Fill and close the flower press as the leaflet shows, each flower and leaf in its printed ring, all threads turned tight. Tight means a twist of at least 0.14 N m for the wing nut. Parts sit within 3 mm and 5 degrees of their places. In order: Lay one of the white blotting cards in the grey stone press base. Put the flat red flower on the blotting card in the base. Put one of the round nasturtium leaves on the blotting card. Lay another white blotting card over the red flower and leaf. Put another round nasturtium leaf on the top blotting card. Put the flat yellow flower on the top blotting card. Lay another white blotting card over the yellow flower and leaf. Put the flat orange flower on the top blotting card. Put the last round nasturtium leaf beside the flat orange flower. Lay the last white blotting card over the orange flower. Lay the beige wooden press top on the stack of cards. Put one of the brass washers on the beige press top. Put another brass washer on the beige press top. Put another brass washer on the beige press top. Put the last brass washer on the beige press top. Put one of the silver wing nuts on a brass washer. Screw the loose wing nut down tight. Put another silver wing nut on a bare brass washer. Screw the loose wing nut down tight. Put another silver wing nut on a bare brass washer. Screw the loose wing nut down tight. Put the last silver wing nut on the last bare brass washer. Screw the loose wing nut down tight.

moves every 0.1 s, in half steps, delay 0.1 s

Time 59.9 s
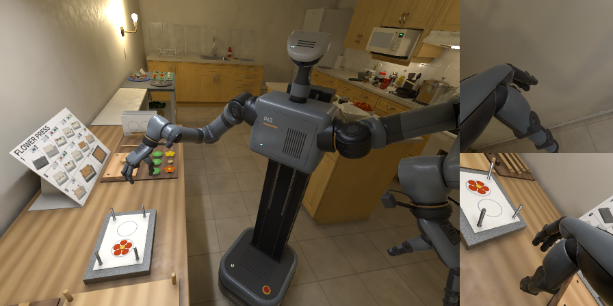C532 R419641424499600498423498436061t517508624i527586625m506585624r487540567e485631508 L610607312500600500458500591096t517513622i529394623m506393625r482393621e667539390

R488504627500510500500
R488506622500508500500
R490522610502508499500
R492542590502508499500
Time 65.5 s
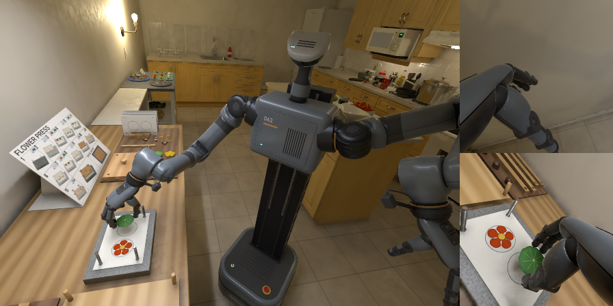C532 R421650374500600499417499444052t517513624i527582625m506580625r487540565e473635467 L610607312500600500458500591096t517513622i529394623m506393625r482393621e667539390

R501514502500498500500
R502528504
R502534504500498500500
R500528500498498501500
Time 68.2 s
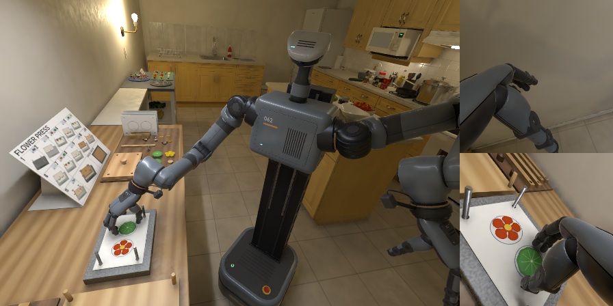C532 R421659375499600499418499442057t517510624i527584625m506583625r487540566e475637469 L610607312500600500458500591096t517513622i529394623m506393625r482393621e667539390

R498440505500502500500e481486495
R492420523501508502500
R486420545501514502500
R479436574498524505500
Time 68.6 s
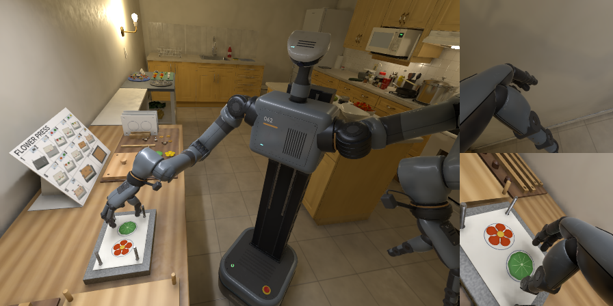C532 R420648377499600499417498445061t517508624i527585625m506586625r487540567e472635469 L610607312500600500458500591096t517513622i529394623m506393625r482393621e667539390

R471460601499532507500
R467478618499536507500
R464486621499538507500
R465490623500540506500
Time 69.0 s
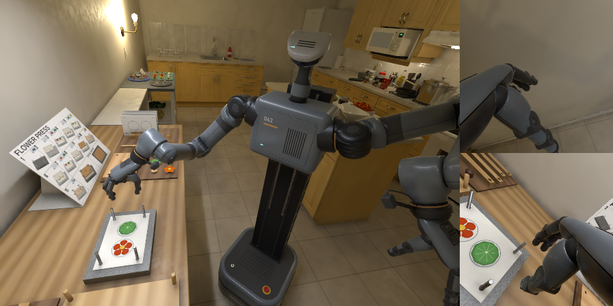C532 R415638396494600497407493463061t517508624i527586625m506586625r487540567e474636478 L610607312500600500458500591096t517513622i529394623m506393625r482393621e667539390

R465492623501540508500
R464492621501540508500
R464492621501540508500e524498551
R465492623501540508500e522496547
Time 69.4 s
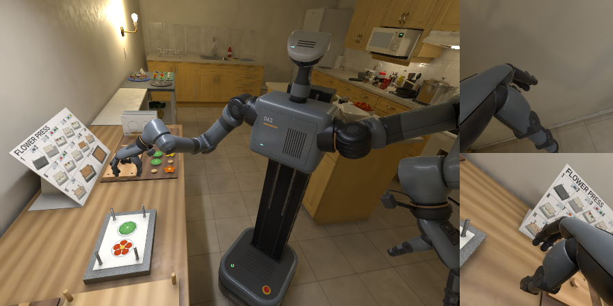C532 R407636422488599499401488492061t517508624i527586625m506586625r487540567e480637490 L610607312500600500458500591096t517513622i529394623m506393625r482393621e667539390

R465492623501540508500e522496541
R464490621503540507500e520496533
R464490621503540507500e516494528
R464492621505540507500e512492528
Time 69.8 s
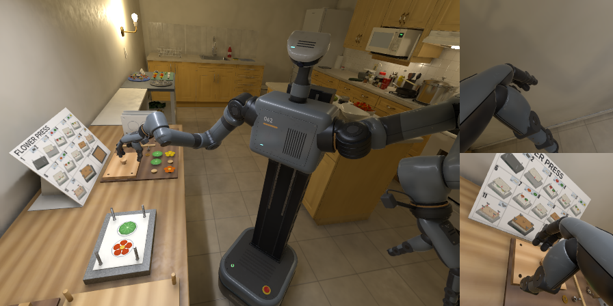C532 R399633448482598504404482520061t517508624i527586625m506586625r487540567e485636499 L610607312500600500458500591096t517513622i529394623m506393625r482393621e667539390

R465492619506540508500
R463490620506540508500
R463492620505540507500
R463490620505538507500
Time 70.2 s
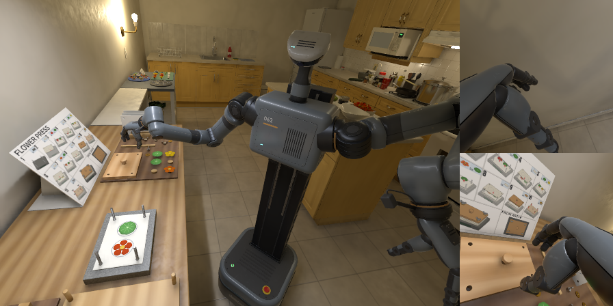C532 R392631475479597512415476547061t517508624i527586625m506586625r487540567e487635504 L610607312500600500458500591096t517513622i529394623m506393625r482393621e667539390

R465490619508538508500e488482518
R465492619508540508500e482478519
R463492620507540506500e477476512
R463490620509538505500e471474508
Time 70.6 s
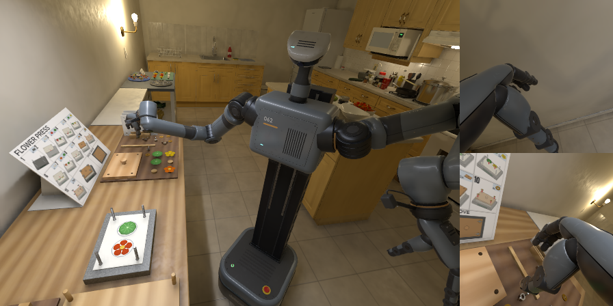C532 R384629501480596521433470568061t517508624i527586625m506586625r487540567e484631507 L610607312500600500458500591096t517513622i529394623m506393625r482393621e667539390

R463490618509538505500e466470508
R463490618509540505500e460466504
R461490618509540505500e455458502
R463492618509538505500
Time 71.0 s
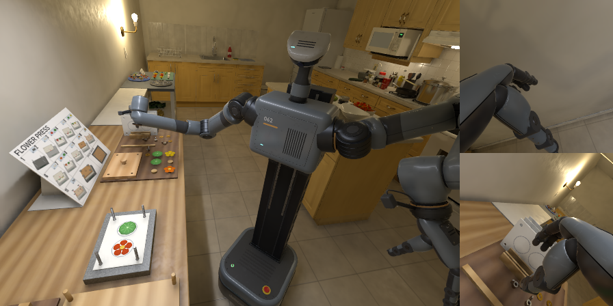C532 R377627526485594531456465583061t517508624i527586625m506586625r487540567e477625508 L610607312500600500458500591096t517513622i529394623m506393625r482393621e667539390

R466494610509536505500
R473502585506526504500
R482510555505516502500
R491510525503508503500
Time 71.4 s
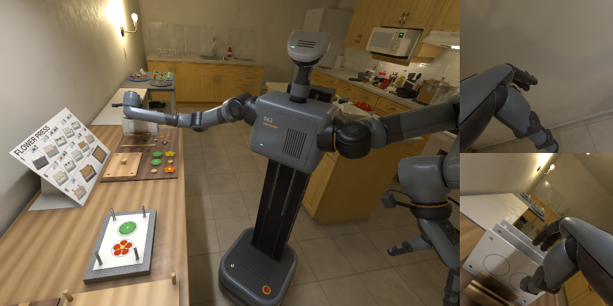C532 R370626549491592539479460589061t517508624i527586625m506586625r487540567e467615507 L610607312500600500458500591096t517513622i529394623m506393625r482393621e667539390

R496504506
R500500500
hold
Rt500508500i500499500m500499500
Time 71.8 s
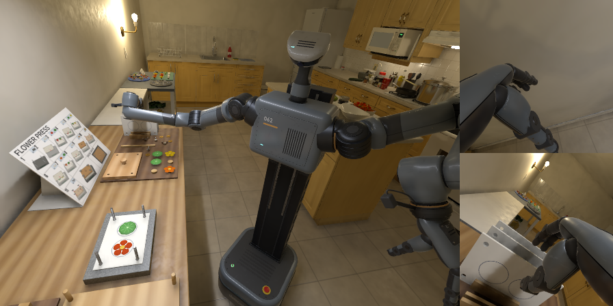C532 R369627553492591540483459590061t517508624i527586625m506586625r487540567e465614506 L610607312500600500458500591096t517513622i529394623m506393625r482393621e667539390

Rt500523500
Rt499525499
Rt501527496
Rt504526493
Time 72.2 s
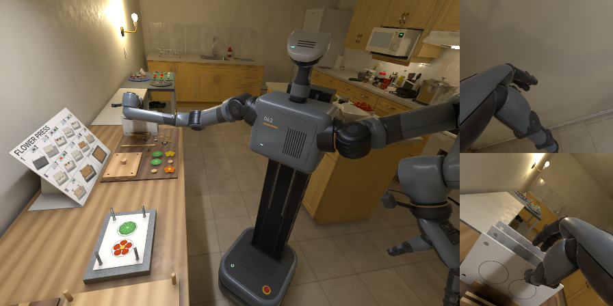C532 R369627553492591540483459590042t516527624i527585625m506585625r487540567e466614506 L610607312500600500458500591096t517513622i529394623m506393625r482393621e667539390

Rt505523493
Rt503514495
hold
hold
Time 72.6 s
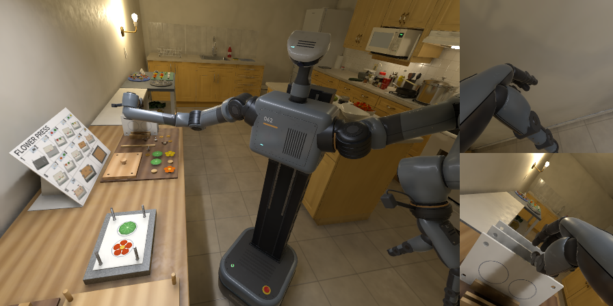C532 R369627553492591540483459590014t521555616i527585625m506585625r487540567e466614506 L610607312500600500458500591096t517513622i529394623m506393625r482393621e667539390

R500500500
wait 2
R500518500
R502534499
R503542501
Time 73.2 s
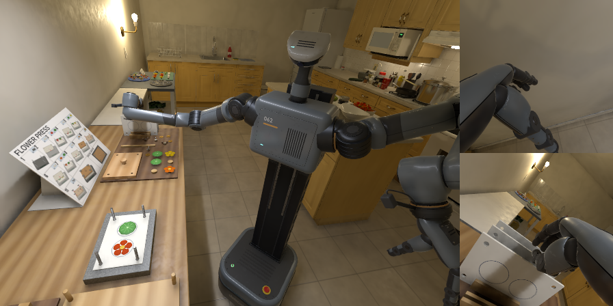C532 R369629553492591540483459590012t521557615i527585625m506585625r487540567e466614506 L610607312500600500458500591096t517513622i529394623m506393625r482393621e667539390

R501538502
R500532504
R499522507
R500514504
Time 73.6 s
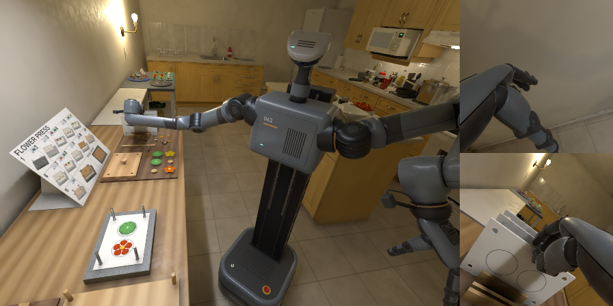C532 R369637553492591540483459589012t521557615i527585625m506585625r487540567e467616505 L610607312500600500458500591096t517513622i529394623m506393625r482393621e667539390

hold
hold
hold
Ri499488500m500490500
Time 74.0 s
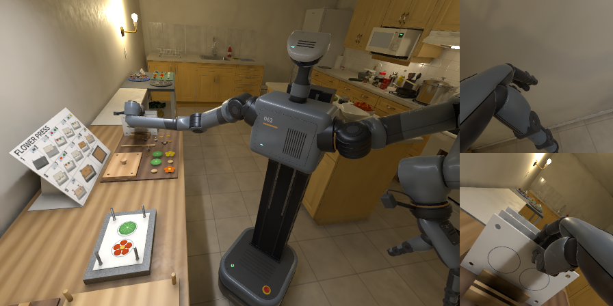C532 R369638554492591540483459590012t521557615i527585625m506585625r487540567e467617505 L610607312500600500458500591096t517513622i529394623m506393625r482393621e667539390

Ri499493501m500492501
Ri499494501m500492501
Ri499493501m500491501
Ri499492500m500491500
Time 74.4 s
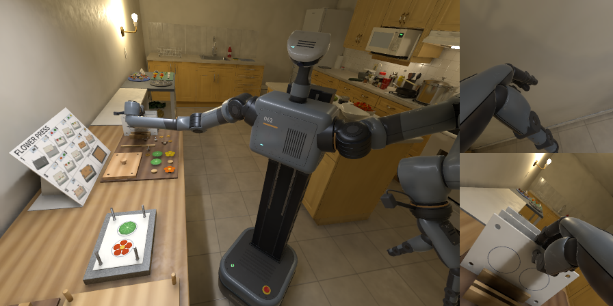C532 R369638554492591540483459590003t521557615i526576626m506576626r487540567e467617505 L610607312500600500458500591096t517513622i529394623m506393625r482393621e667539390

Ri499491500m500490499
Rt500501500i499490499m500489498
Rt500503499i499490499m500488497
Rt501505498i499489498m500487495
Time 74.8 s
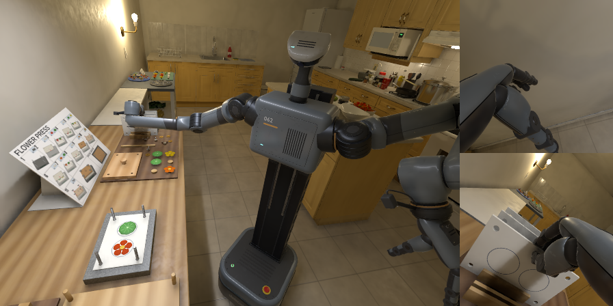C532 R369638554491591540483459589000t520554617i525568626m506568626r487540567e467617505 L610607312500600500458500591096t517513622i529394623m506393625r482393621e667539390

Rt501508496m500487495
Rt502511494
Rt502514492m500487495
R501500502
R501480502
R500458500
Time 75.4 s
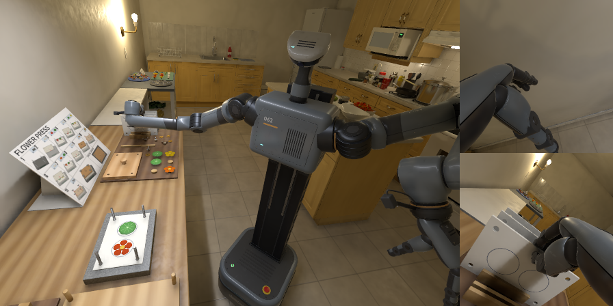C532 R369638554492591540483459589000t520554617i525567626m506566626r487540567e467617505 L610607312500600500458500591096t517513622i529394623m506393625r482393621e667539390

R499438498
R503432497500500500500
R506436482497488497500
R512448467491476495500e524504527
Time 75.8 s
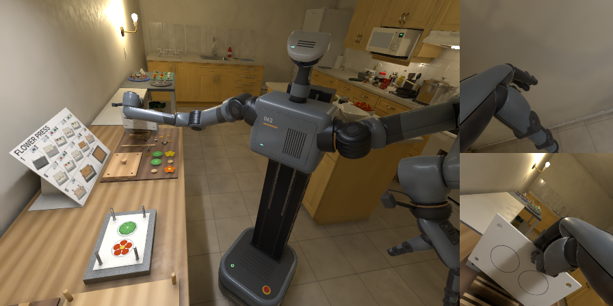C532 R369625553491591540482459589000t521554617i525568627m506564626r487540567e466614507 L610607312500600500458500591096t517513622i529394623m506393625r482393621e667539390

R520472450486462493500e540524529
R527492436485450491500e551538524
R530500431484446492500
R528502427483444490500
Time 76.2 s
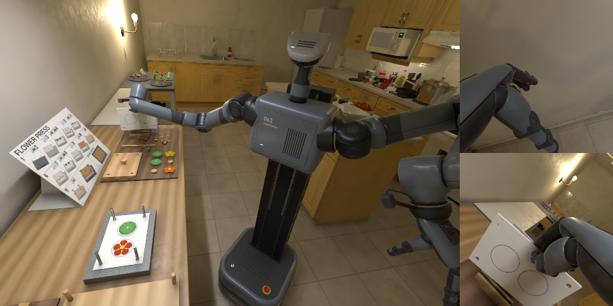C532 R373620541486595528453469582000t521554617i525568627m506564625r487540567e473618512 L610607312500600500458500591096t517513622i529394623m506393625r482393621e667539390

R525506426482444488500
R525506426483444485500
R525506426485444485500e525512507
R525506426487442484500e519506509
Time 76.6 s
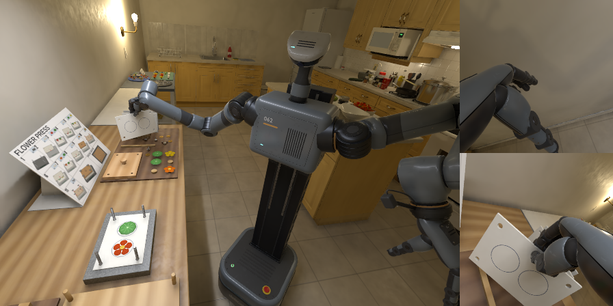C532 R379621525486599510421483559000t521554617i525568627m506564625r487540567e482625513 L610607312500600500458500591096t517513622i529394623m506393625r482393621e667539390

R525506426488442481500
R525506425490444480500
R522506423491444480500
R522506423493444479500
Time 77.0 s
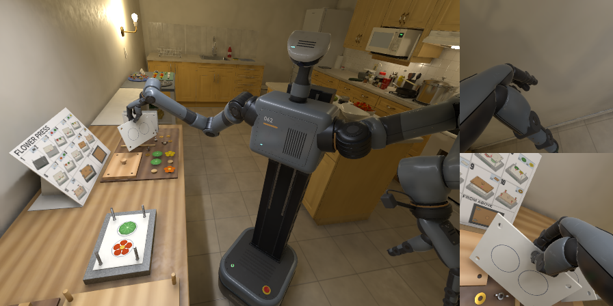C532 R385623509498600500402498522000t521554617i525568627m506564625r487540567e484625514 L610607312500600500458500591096t517513622i529394623m506393625r482393621e667539390

R522506423496444480500
R523506421498442479500
R522506419500442478500
R522506419501444478500e471476497
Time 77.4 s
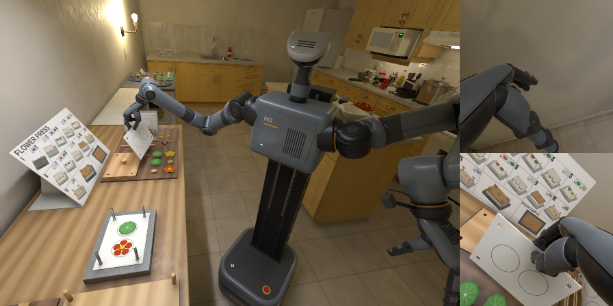C532 R390624492512599501403512480000t521554617i525568627m506564625r487540567e481623514 L610607312500600500458500591096t517513622i529394623m506393625r482393621e667539390

R522506419504444479500e472462512
R525506420505444481500e473448522
R525506420507444482500e468440518
R527506419510444483500e463434511
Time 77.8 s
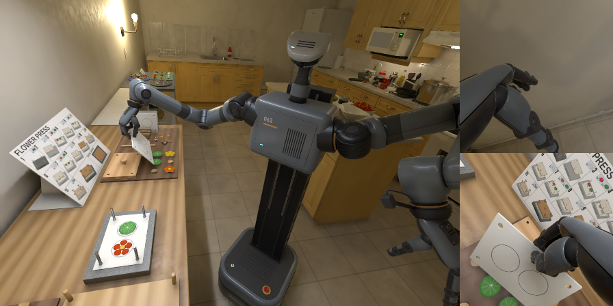C532 R396625476524596513422527443000t521554617i525568627m506564625r487540567e475616516 L610607312500600500458500591096t517513622i529394623m506393625r482393621e667539390

R526508417510444483500e459442496
R526508417513444484500e454442484
R526506417514446487500e452434479
R529508419515446489500
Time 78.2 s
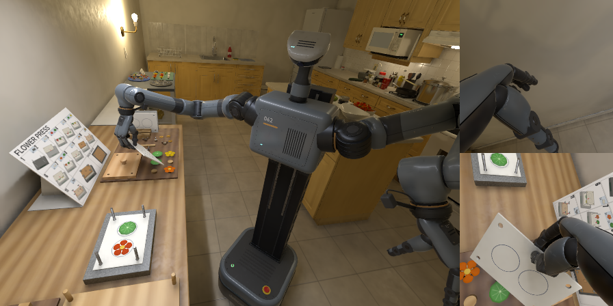C532 R402626459525591534456542421000t521554617i525568627m506564625r487540567e466603515 L610607312500600500458500591096t517513622i529394623m506393625r482393621e667539390

R530508418516444491500
R530506418517444493500
R529504419517444495500e457452444
R529506420518444497500e460464436
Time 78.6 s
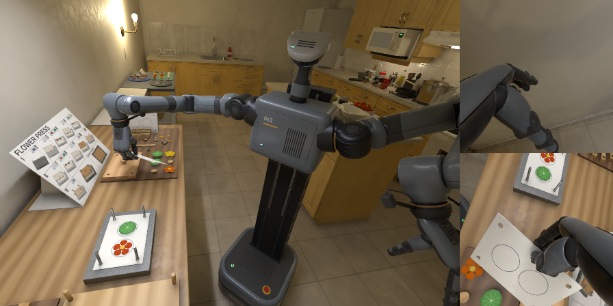C532 R408628442512584554493555416000t521554617i525568627m506564625r487540567e456592506 L610607312500600500458500591096t517513622i529394623m506393625r482393621e667539390

R532506421519444499500e467484431
R534508421518444501500e471488430
R534508421517446504500e474490428
R535508423518446506500e479490429
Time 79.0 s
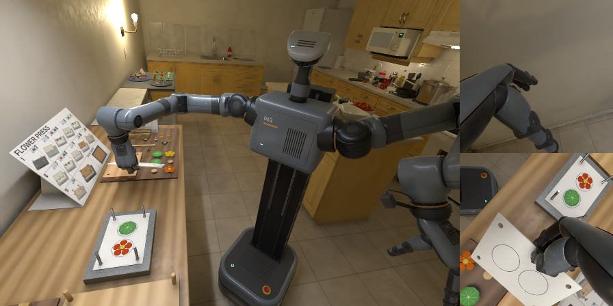C532 R414629426487574566526566430000t521554617i525568627m506564625r487540567e448587492 L610607312500600500458500591096t517513622i529394623m506393625r482393621e667539390

R535506423516444508500e482486427
R534506425516444508500e487482432
R534508427515444511500e490486430
R534508427514442513500e495494437
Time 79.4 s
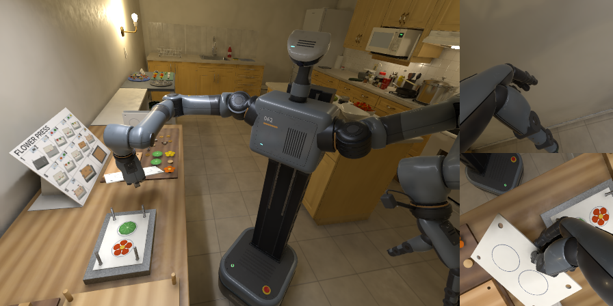C532 R420630409456564563546576455000t521554617i525568627m506564625r487540567e444584476 L610607312500600500458500591096t517513622i529394623m506393625r482393621e667539390

R535508429513442514500e498492438
R533508430511444515500e500492439
R533508430509444516500e504500446
R533508430507444517500
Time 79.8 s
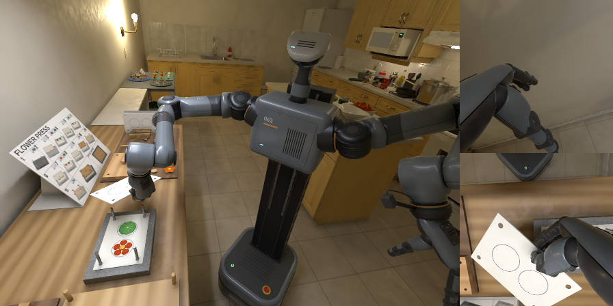C532 R426632393427552544551585484000t521554617i525568627m506564625r487540567e444582462 L610607312500600500458500591096t517513622i529394623m506393625r482393621e667539390

R532508432506444519500
R530508433506444519500
R529508434503444518500
R526510439503448518500
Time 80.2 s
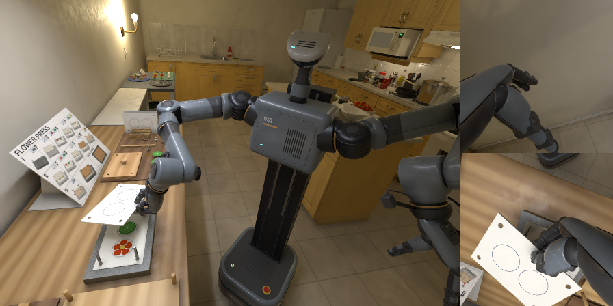C532 R432633377409539511540591508000t521554617i525568627m506564625r487540567e445585452 L610607312500600500458500591096t517513622i529394623m506393625r482393621e667539390

R520518455504460514500
R514522470501474508500
R505516487
hold
